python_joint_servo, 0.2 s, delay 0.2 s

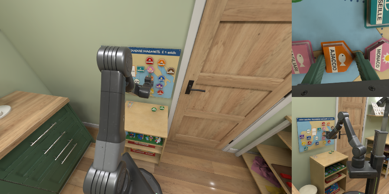R joints 49 44 91 2 -45 -92, 464 -579 319, 63 -78 -1, 1 -1 100, 54. Torso joints 451. Base. Head -40 40. Camera -104 -57 742, 59 -49 -64, -64 -77 0
arm.servo_j([0.860, 0.766, 1.595, 0.040, -0.779, -1.599])
arm.gripper.move(0.054)
torso.move(0.451)
base.move(0.000, 0.000, 0.000)
head.move(-0.699, 0.694)

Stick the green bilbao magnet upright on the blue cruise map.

arm.servo_j([0.860, 0.770, 1.592, 0.040, -0.780, -1.600])
arm.gripper.move(0.062)
